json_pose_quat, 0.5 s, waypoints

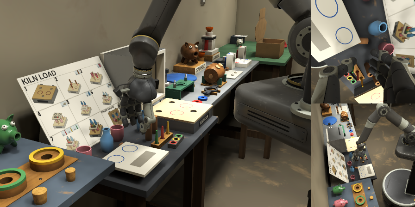R 538 228 94, 18 2 -98, 98 11 18, 36, tips 0 -31 176, 30 29 178, 0 29 178, -30 29 178. Base. Camera -431 701 534, 83 -46 -32, -49 -87 0
{"arm": {"position": [0.538, 0.228, 0.094], "rotation": [0.059, 0.663, 0.744, 0.067], "gripper": 0.036, "thumb": [0.000, -0.031, 0.176], "index": [0.030, 0.029, 0.178], "middle": [0.000, 0.029, 0.178], "ring": [-0.030, 0.029, 0.178]}, "base": [0.000, 0.000, 0.000]}

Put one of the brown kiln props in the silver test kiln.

{"arm": {"position": [0.557, 0.198, 0.116], "rotation": [0.087, 0.772, 0.626, 0.071]}}
